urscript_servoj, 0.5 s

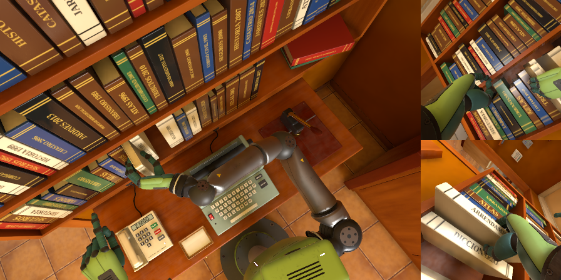R joints 105 2 -68 90 31 -61 -28, 580 184 1447, 100 -1 0, 1 100 -5, 20, tips 15 30 124, 21 65 125, 4 65 125, -13 63 122, -28 65 109. L joints 121 75 -53 119 69 -76 41, 427 340 1528, 81 -2 -59, -59 2 -81, 0, tips 33 -78 95, 28 -109 121, 5 -40 64, -10 -38 59, -22 -37 55. Camera 264 84 2252, 28 -13 -95, -56 -83 -6
servoj([1.8374, 0.0436, -1.1902, 1.5763, 0.5434, -1.0639, -0.4898]) # right
rq_move(201) # right
set_thumb([0.015, 0.030, 0.124]) # right
set_index([0.021, 0.065, 0.125]) # right
set_middle([0.004, 0.065, 0.125]) # right
set_ring([-0.013, 0.063, 0.122]) # right
set_little([-0.028, 0.065, 0.109]) # right
servoj([2.1088, 1.3125, -0.9251, 2.0767, 1.1964, -1.3325, 0.7205]) # left
rq_move(255) # left
set_thumb([0.033, -0.078, 0.095]) # left
set_index([0.028, -0.109, 0.121]) # left
set_middle([0.005, -0.040, 0.064]) # left
set_ring([-0.010, -0.038, 0.059]) # left
set_little([-0.022, -0.037, 0.055]) # left

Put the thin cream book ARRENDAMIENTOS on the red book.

servoj([1.8929, 0.0183, -1.1376, 1.5315, 0.6955, -1.1396, -0.5149]) # right
rq_move(251) # right
set_thumb([0.018, 0.057, 0.114]) # right
set_index([0.020, 0.049, 0.120]) # right
set_middle([0.005, 0.058, 0.122]) # right
set_ring([-0.012, 0.058, 0.120]) # right
set_little([-0.028, 0.063, 0.109]) # right
servoj([2.1099, 1.3134, -0.9242, 2.0776, 1.1977, -1.3334, 0.7204]) # left
set_thumb([0.033, -0.078, 0.094]) # left
set_ring([-0.009, -0.038, 0.058]) # left
set_little([-0.021, -0.037, 0.055]) # left
